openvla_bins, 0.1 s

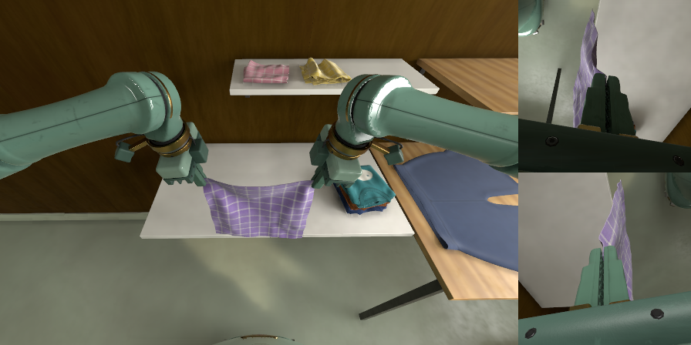R 130 20 459, -14 55 82, 0 83 -56, 2. L -131 16 461, 14 55 82, 0 -83 56, 2. Base. Head 0 48. Camera 1445, 0 -67 -74

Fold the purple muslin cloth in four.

128 128 128 128 128 128 0 128 128 128 128 128 128 10 128 128 128 128 128
